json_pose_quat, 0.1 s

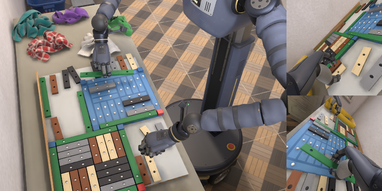R 448 -210 812, 1 1 -100, 50 87 2, 19, tips 15 29 124, 24 63 125, 6 63 125, -10 43 56, -22 42 51. L 516 246 809, 9 -7 -99, -84 53 -11, 36, tips 15 -21 125, 24 -72 125, 6 -72 125, -10 -40 66, -21 -39 59. Base. Camera 909 758 1810, -38 -56 -74, -83 56 0
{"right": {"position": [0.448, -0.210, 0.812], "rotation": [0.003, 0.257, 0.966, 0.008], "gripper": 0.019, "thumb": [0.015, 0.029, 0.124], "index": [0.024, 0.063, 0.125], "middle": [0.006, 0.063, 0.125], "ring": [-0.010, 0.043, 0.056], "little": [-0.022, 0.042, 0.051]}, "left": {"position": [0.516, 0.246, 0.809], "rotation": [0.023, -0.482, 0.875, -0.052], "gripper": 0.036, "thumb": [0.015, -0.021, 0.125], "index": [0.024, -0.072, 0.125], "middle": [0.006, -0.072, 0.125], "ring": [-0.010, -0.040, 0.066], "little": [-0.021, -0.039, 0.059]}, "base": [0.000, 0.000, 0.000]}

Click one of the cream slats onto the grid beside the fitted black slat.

{"right": {"position": [0.429, -0.219, 0.801], "rotation": [0.004, 0.192, 0.981, 0.011], "gripper": 0.005, "thumb": [0.016, 0.050, 0.117], "index": [0.023, 0.056, 0.123], "middle": [0.006, 0.051, 0.120], "ring": [-0.011, 0.042, 0.056], "little": [-0.021, 0.041, 0.051]}, "left": {"position": [0.525, 0.266, 0.800], "rotation": [0.039, -0.550, 0.832, -0.062], "middle": [0.006, -0.073, 0.125], "ring": [-0.010, -0.040, 0.065]}}
